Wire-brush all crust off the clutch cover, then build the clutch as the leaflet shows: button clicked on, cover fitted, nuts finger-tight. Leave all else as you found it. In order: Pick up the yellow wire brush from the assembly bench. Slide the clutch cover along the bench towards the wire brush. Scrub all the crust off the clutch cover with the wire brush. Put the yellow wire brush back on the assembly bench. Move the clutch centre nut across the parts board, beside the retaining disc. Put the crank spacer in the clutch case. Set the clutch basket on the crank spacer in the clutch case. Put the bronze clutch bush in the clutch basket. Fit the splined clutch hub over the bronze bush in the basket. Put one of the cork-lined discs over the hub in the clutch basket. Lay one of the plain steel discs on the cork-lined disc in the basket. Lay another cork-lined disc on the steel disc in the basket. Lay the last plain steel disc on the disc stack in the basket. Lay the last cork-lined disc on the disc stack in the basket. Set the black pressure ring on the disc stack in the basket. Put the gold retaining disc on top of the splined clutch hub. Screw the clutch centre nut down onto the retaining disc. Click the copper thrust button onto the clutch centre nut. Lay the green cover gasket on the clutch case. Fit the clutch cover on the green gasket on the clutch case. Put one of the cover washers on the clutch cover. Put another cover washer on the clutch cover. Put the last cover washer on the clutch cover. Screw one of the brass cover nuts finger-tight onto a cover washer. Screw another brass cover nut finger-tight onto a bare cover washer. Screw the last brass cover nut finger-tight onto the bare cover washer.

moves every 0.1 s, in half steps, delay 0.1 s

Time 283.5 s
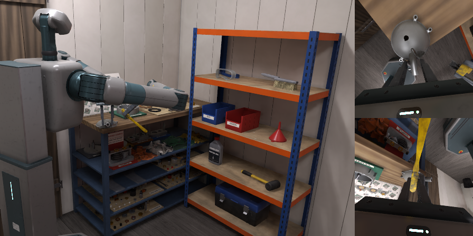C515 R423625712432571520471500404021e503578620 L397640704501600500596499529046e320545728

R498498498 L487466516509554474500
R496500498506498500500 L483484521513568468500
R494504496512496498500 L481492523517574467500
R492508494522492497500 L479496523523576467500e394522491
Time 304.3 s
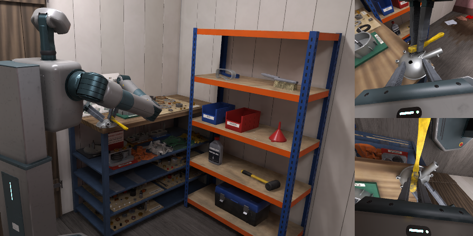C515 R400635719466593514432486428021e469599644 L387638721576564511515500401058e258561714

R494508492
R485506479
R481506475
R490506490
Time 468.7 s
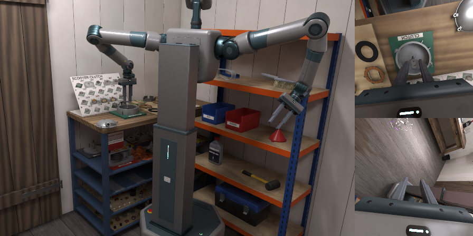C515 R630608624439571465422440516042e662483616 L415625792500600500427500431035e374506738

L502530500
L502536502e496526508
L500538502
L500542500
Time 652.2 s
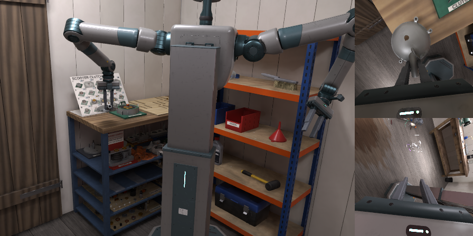C515 R657604582451571449420440493042e689479584 L399617710499600500590501543026e373500647

L533488603500444504500
L533488601500442504500
L533488601502442504500e507536594
L533488599502442504500e513534592
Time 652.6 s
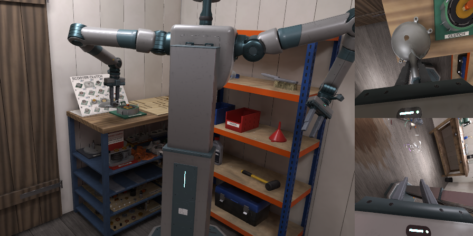C515 R657604583451571448420440493042e689479584 L404614729497600497570504572026e372506664

L533488601502442504500
L533490599502442506500
L533492599502444506500
L533500599502444506500
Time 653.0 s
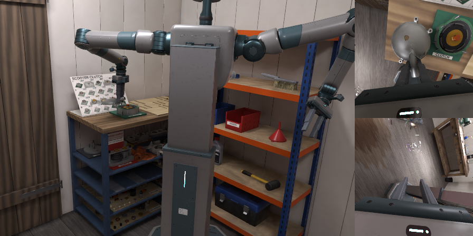C515 R657604583451571448420440493042e689479584 L410613748496600496538505592026e375511682

L533504599504442506500
L531510597504442508500
L531510597504442508500
L533512599502442508500
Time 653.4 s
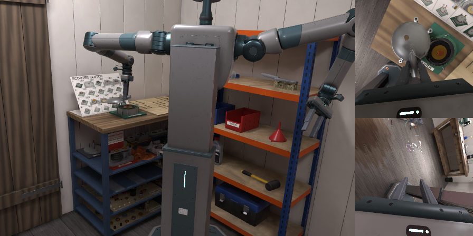C515 R657604583451571448420440493042e689478584 L416614766494600495502506600026e382515701

L533512599502442508500e561518598
L533512599504442508500e565516594
L531510599506444508500e567516588
L531510595506446508500e571520584
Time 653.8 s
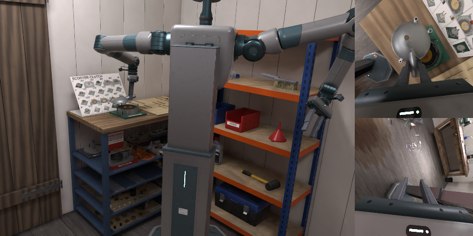C515 R657604583451571448420440493042e689478584 L422617785493599492465505594026e392519718

L529510589504448508500e573522578
L524508569504460506500e562516562
L514504546502472504500
L507500522502486504500
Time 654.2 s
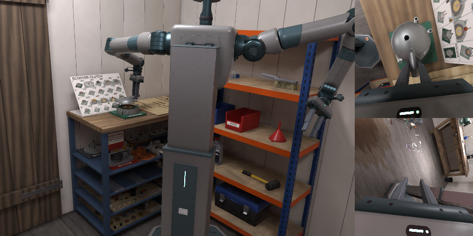C515 R657604583451571448420440493042e689478584 L427620801491599491437501578026e405523732

hold
hold
L498496496500500500500
hold
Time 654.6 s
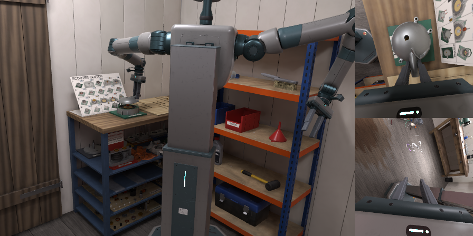C515 R657604583451571448420440493042e689478584 L428620804491599492432500573026e407523735

hold
L500498500498500502500
L500502500
L500510498
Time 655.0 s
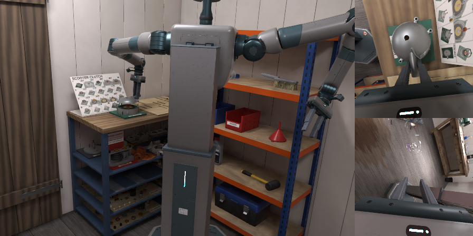C515 R657604583451571448420440493042e689478584 L428620804491599492432500573026e407523735

L500514498500500504500
L500518498
L502518500
L500518498
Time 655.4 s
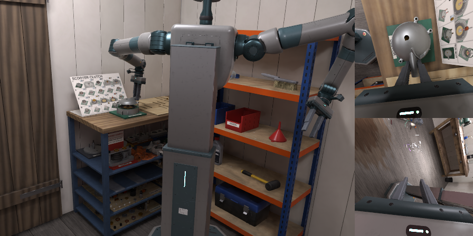C515 R657604583451571448420440493042e689478584 L428623805489599491432499573026e409524736

L502520498
L500522498
L500520498
L500516500
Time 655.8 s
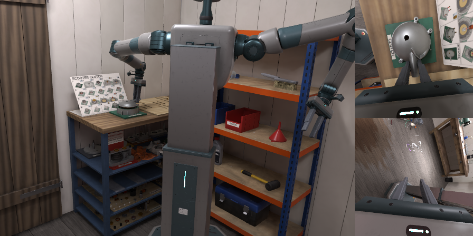C515 R657604583451571448420440493042e689478584 L428628804489599491432499573026e410527737

L502510500
hold
hold
hold
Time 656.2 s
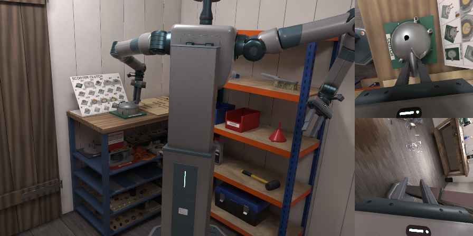C515 R657604583451571448420440493042e689478584 L428630805489599491432499573026e411528737

L500502498500502498514
hold
L500502496
L500500498502500500500
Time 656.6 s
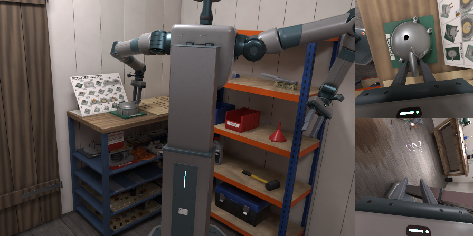C515 R657604583451571448420440493042e689478584 L428630805490599491432500573040e411528737

L500498498
L500486498
L500468498
L500440498
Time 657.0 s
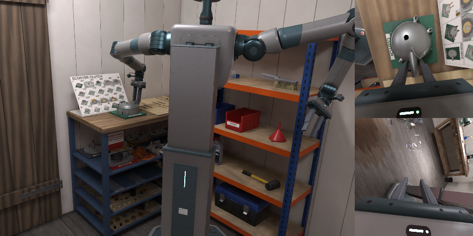C515 R657604583451571448420440493042e689478584 L428630805490599491432499573040e411528737

L498422498
L498424498
L498444498
L498470498
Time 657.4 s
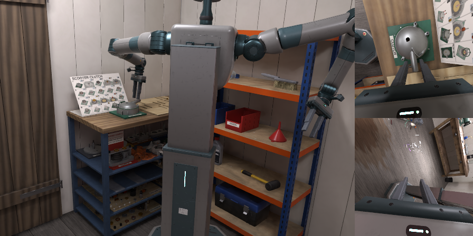C515 R657604583451571448420440493042e689478584 L428618805490599492432499573040e407523735

hold
L500496498
hold
hold
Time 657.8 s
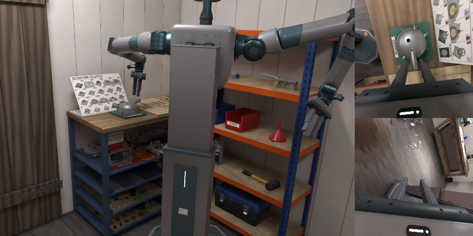C515 R657604583451571448420440493042e689478584 L428615805490599492432499573040e407521734

hold
hold
L498498496
hold
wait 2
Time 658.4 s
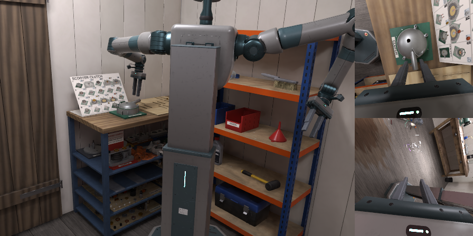C515 R657604583451571448420440493042e689478584 L428614804489599491432499573040e406521734

hold
B505502496
B515507490
B526512484
B535516478
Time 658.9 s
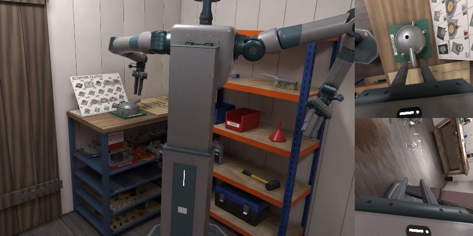C515 R656604583450571450420440495042e688478584 L431613810489599492433499575040e408521739

B543519473
B550521469
B554523465
B556524463
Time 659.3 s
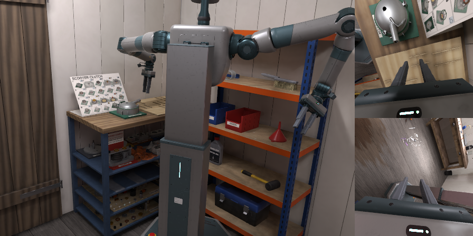C515 R650604596446571454420440502042e684479592 L446615840489599493440499580040e416521768

B557524464
B555523465
B551522467
B545520471
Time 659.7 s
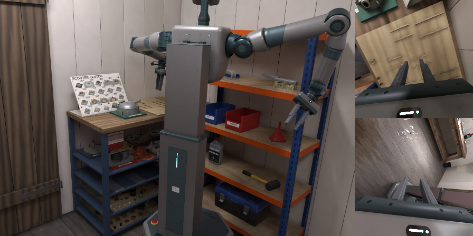C515 R645604609441570460421440511042e678478602 L469615875488599494449499586040e431521806

L498494494 B537517476
B528513481
B518508488
B508503495
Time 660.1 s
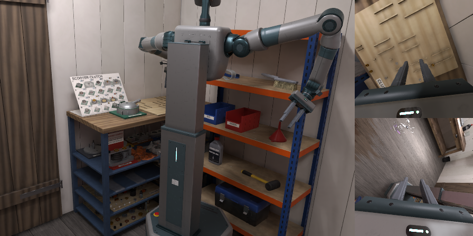C515 R642604618439570464421440516042e674478609 L484615895487599494455499589040e443521831

hold
hold
hold
hold
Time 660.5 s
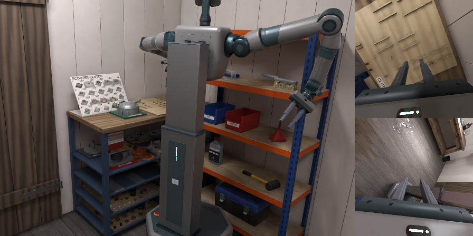C515 R642604618439571464422440516042e674478610 L485614895488599495456499590040e444521834

hold
hold
hold
hold
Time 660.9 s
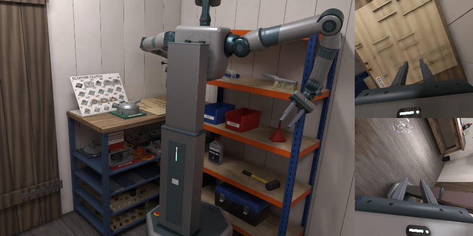C515 R642604619439570464422440516042e674478610 L486615896487599495456499590040e445521835

hold
hold
hold
L507508484500504498488
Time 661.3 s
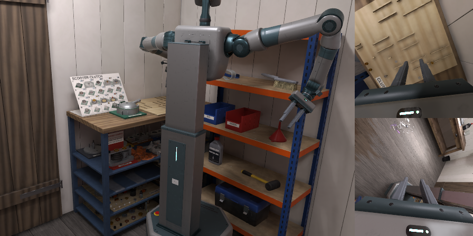C515 R642604618439571464422440516042e674478610 L486614895488599495456499590040e445521834

L517520467502508496500
L532542437502516490500
L545562415502522486500
L549580406503526484500
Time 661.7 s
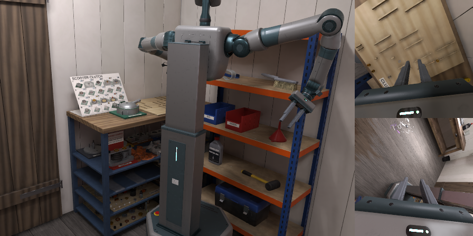C515 R642604618439571464422440516042e674478610 L490620889491600497462499592028e442522833

L549588412505526484500
L536576435502520488500
L523558457502512492500
L513532478500506494500
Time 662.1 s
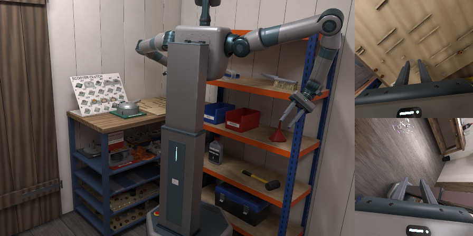C515 R642604618439571464422440516042e674478610 L498634874498600500475500597028e438527830

hold
hold
hold
L498506500
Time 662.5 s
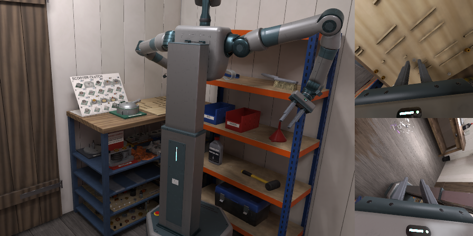C515 R642604618439571464422440516042e674478610 L499637873500600500477500597028e438529830

L498514500
L498526500
L498534500
L498534500
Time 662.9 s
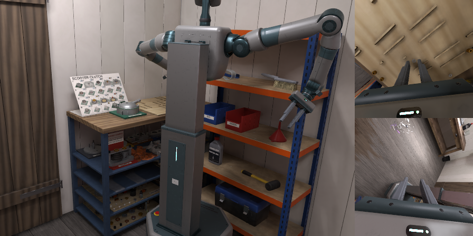C515 R642604618439571464422440516042e674478610 L499641873500600500477500597028e439530830

L498528500e518508509
L498520498e510504504
L500510498
L498504498
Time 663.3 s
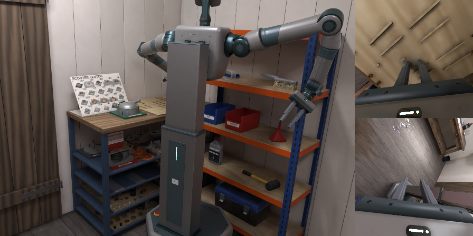C515 R642604618439571464422440516042e674478610 L499646873500600500477500597028e441532831

hold
hold
L498504498500500500472
hold
L498500500500500500503
